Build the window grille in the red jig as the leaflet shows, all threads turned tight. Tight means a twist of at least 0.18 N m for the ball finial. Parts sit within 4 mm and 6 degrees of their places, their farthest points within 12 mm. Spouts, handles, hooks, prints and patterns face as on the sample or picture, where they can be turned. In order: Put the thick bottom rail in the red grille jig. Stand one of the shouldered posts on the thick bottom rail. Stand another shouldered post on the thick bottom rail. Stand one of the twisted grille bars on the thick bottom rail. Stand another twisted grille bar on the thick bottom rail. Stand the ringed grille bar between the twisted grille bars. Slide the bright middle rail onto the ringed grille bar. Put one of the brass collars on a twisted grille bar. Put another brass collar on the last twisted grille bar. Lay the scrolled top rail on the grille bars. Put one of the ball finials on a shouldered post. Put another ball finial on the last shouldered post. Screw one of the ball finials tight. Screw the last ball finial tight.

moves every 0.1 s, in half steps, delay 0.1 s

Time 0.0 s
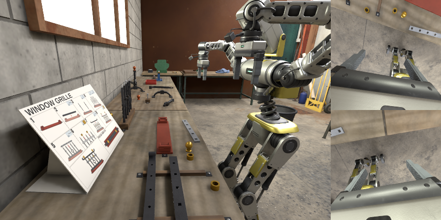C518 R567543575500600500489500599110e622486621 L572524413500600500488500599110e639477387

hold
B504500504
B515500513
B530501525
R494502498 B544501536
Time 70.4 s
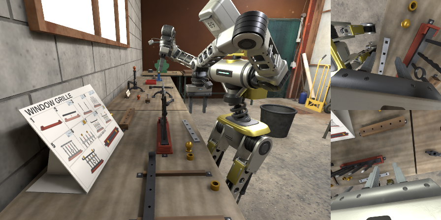C518 R494525526480598499496500600038e519502590 L539569457501600499400501491054e559485394

R497502541 L488560584501496503500
R498500518 L489558579
L491552568
L494536551
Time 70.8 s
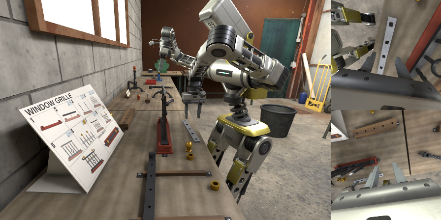C518 R493525536480598499496500600038e524508595 L537582475500600499401500489054e546492412

L496522532
L498510514500498500500
R500500500
L500500500
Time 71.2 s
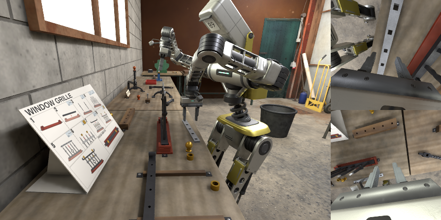C518 R493525536480598499496500600038e524507595 L536588482500600499401500488054e542496421

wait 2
L500508500
L501518498
L501534498
L500546500e491518514
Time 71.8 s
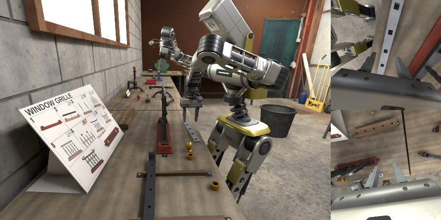C518 R493525536480598499496500600038e524507595 L536590482500600499401500488054e541497421

L500548500
L500544500
L501534498
L501522498
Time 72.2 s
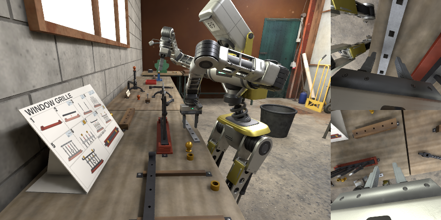C518 R493525536480598499496500600038e524508595 L536600482500600499401500488054e539503425

L500510500
hold
hold
L500500500500500500460
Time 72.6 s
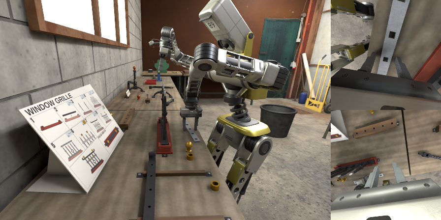C518 R493525536480598499496500600038e524508595 L536602482500600499401500488054e539504425

L500500500500500500460
L500500500500500500460
L500500500500500500490
L500500500500500500490
L500500500500500500490
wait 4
L500488500
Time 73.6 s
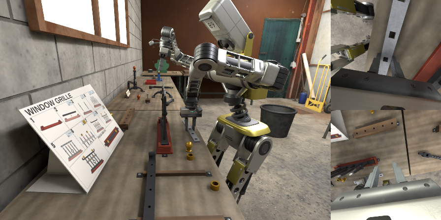C518 R493525536480598499496500600038e524508595 L536602482500600499401500488028e539504425

L500472500
L497444501
L496418499
L491402495500502500500
